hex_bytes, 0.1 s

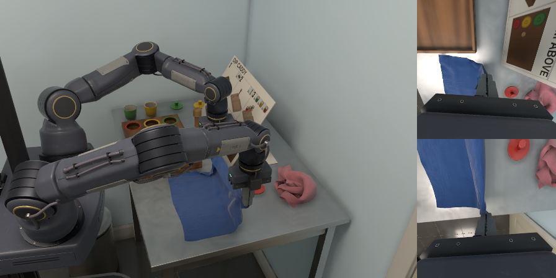R 128 784 846, 0 100 0, 96 0 30, 2. L 41 785 1105, 0 100 0, 97 0 23, 2. Base. Camera 900, 1 56 83, 100 -2 0

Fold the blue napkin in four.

80280580A800800800FA180B8007FF7FD85588DF96800800800
